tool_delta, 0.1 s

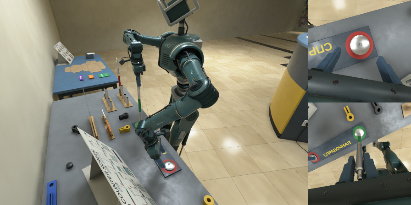R -94 389 858, 1 100 1, -23 0 97, 22. L 43 645 522, 44 90 -2, -5 0 -100, 82. Base. Camera 721, 0 52 85, 100 0 0

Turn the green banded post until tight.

R500500500500500500496 B500500500
